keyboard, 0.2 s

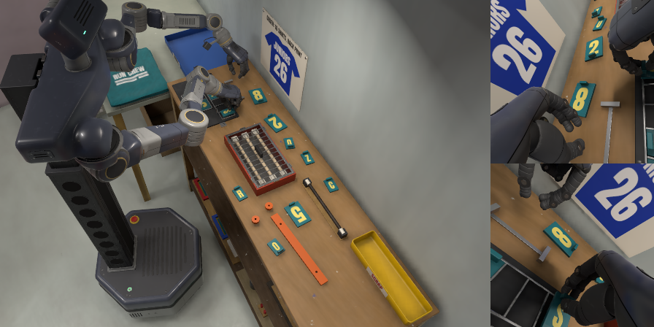R -52 1198 1192, 11 99 -5, 90 -8 44, 2, tips 15 37 125, 24 54 125, 7 54 125, -10 43 56, -22 42 51. L -33 1162 1353, 0 100 -1, -89 1 45, 16, tips 15 -31 124, 24 -62 126, 7 -62 125, -10 -40 66, -21 -39 60. Base. Camera 1243, 0 80 60, 100 0 0

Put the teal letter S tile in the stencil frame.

R> x2
